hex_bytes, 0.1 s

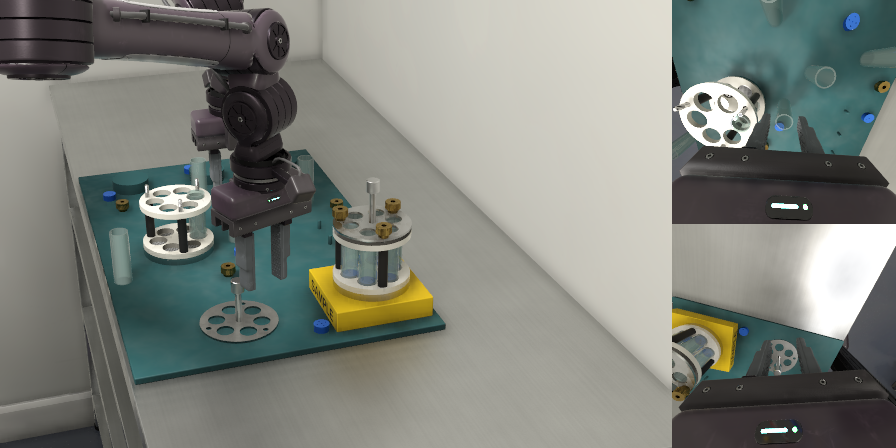R -86 616 1117, -1 100 0, -78 -1 -63, 35. L -151 652 1445, 0 100 0, 95 0 31, 39. Base. Camera 748, 0 44 90, 100 0 0

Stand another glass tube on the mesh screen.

800800800800800800ADB80380080A800800800A66800800800
